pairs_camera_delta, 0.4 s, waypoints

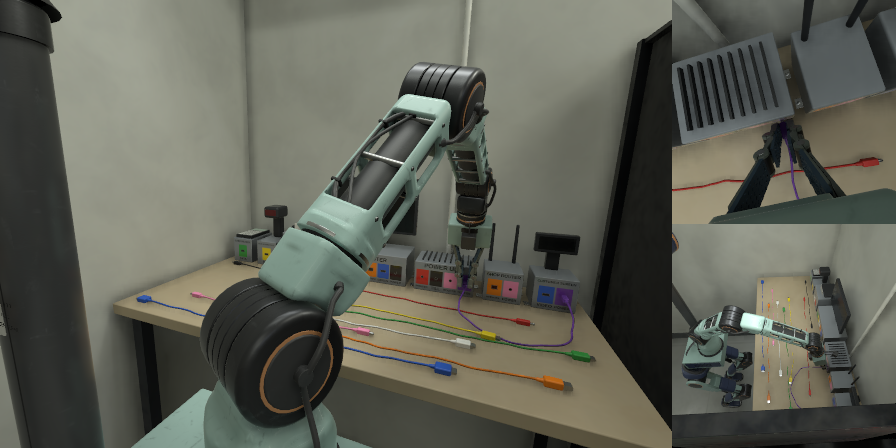R 343 146 875, 12 86 49, 92 9 -38, 11. Base. Camera 363, 2 -98 -19

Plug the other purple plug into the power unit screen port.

position x=+3 y=-4 z=+8 rotation rx=+1.8 ry=+0.1 rz=-0.9 grip=-11 | base forward=+0 left=+0 turn_left=+0.0
